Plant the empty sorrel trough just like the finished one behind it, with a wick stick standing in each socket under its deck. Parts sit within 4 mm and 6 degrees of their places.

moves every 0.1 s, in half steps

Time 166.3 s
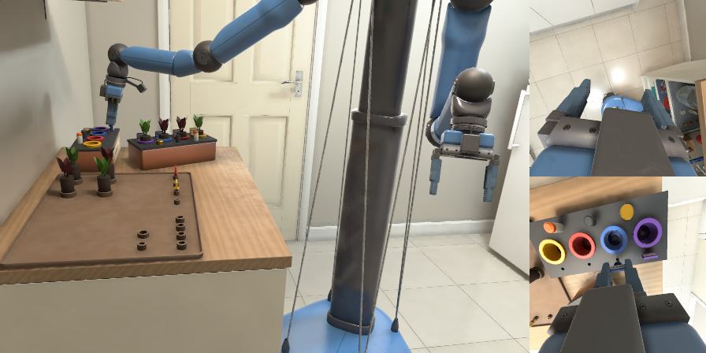C520 R373596638483598496480500598026e459533617 L606584469491593463403500525094e628568558

hold
hold
hold
hold
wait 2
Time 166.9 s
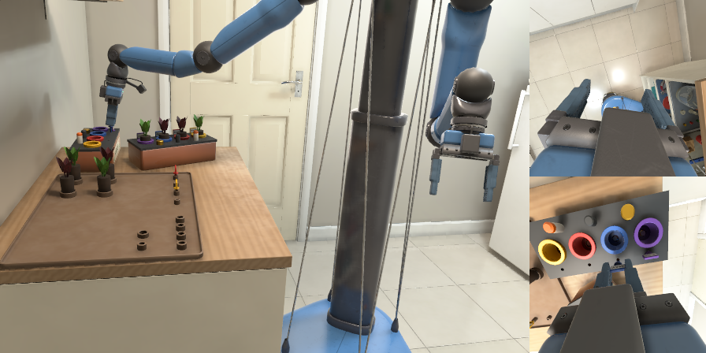C520 R373596638483598497480500598026e459533616 L606584469491593463403500525094e628568558

R500502500
R500506500
R499508498
R499510498
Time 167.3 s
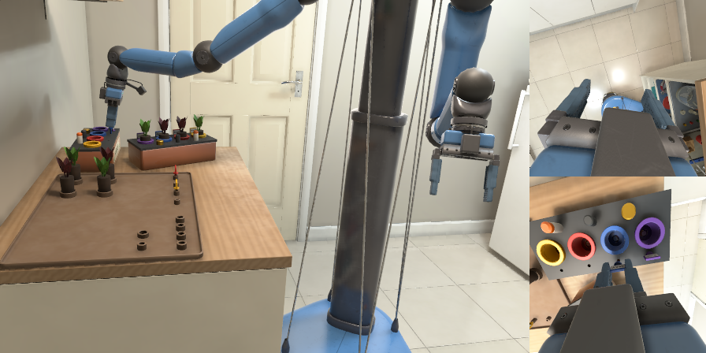C520 R373597638483598497480500598026e459533616 L606584469491593463403500525094e628568558

R498508501
R501508502
R500508500
R500508500
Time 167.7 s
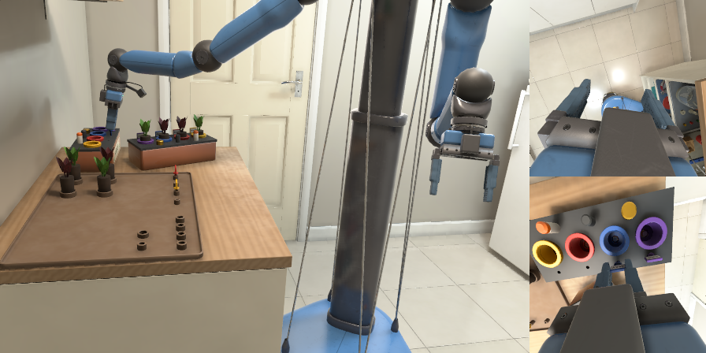C520 R372600638483598497480500598026e459532617 L606584469491593463403500525094e628568558

R500508500
R500510500
R500510500
R500510500
